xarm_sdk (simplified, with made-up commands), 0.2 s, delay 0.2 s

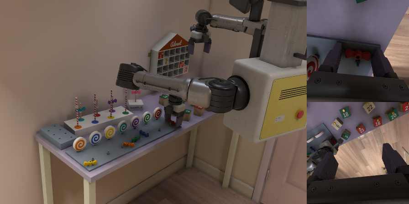R 544 -59 348, 0 0 -100, 0 -100 0, 94. L 428 141 28, 0 0 -100, -97 -25 0, 64. Base. Camera -728 986 764, 78 -48 -41, -50 -86 7
right.set_servo_cartesian([544.2, -58.9, 348.1, 180.0, 0.0, 0.0])
right.set_gripper_position(850)
left.set_servo_cartesian([428.4, 140.9, 27.6, 179.8, -0.1, -75.2])
left.set_gripper_position(578)
base.move(0.0, 0.0, 0.0)

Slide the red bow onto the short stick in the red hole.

right.set_servo_cartesian([544.3, -58.7, 348.1, 180.0, 0.0, 0.0])
left.set_servo_cartesian([428.4, 141.7, 24.3, 179.9, -0.1, -75.2])
left.set_gripper_position(433)
base.move(0.2, 0.1, 0.0)
